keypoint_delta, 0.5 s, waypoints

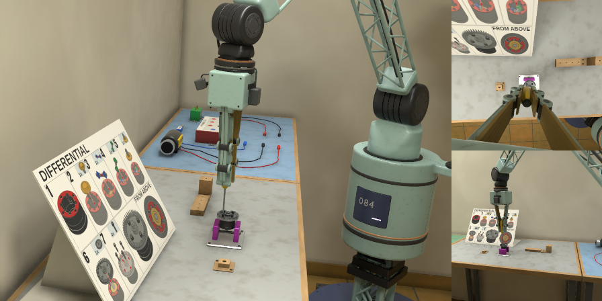R 31 414 1251, 0 100 0, 28 0 96, 21. Base. Camera 584, 2 28 96, 100 -7 0

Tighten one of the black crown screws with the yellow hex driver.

R500499499522501524479501481 B500500500
